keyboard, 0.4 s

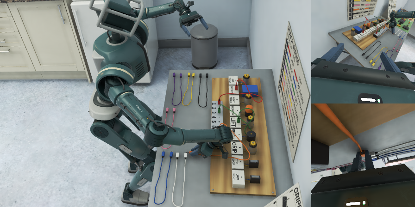R 35 1276 1041, -64 74 22, -33 0 -95, 12. L 123 1068 1753, 43 39 -81, -88 0 -47, 110. Base. Camera 1293, -7 67 74, 99 11 0

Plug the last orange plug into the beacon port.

R> d2 r9 w2 l1 x12
